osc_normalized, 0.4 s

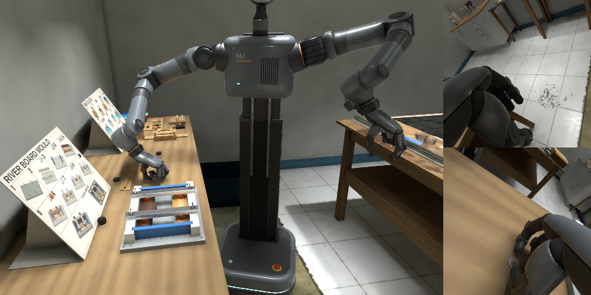R 354 -386 2, 0 0 -100, -13 99 0, 11, tips 18 27 107, 26 65 109, 6 44 75, -13 40 67. L 461 418 216, 1 0 -100, -36 -93 0, 39, tips 17 -19 124, 26 -75 125, 6 -74 125, -13 -40 66. Base. Camera 1429 137 590, -91 -20 -36, -21 98 -2

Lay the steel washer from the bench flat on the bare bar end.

[-0.001, -0.003, -0.016, 0.004, 0.002, 0.000, 0.78, 0.000, 0.000, 0.000, 0.000, 0.000, 0.000, 0.000, 0.000, 0.000, 0.000, 0.000, 0.000, 0.000, 0.000, 0.000, 0.000, 0.000, 0.000, 0.18, 0.000, 0.000, 0.000, 0.000, 0.000, 0.000, 0.000, 0.000, 0.000, 0.000, 0.000, 0.000, 0.000, 0.000, 0.000]
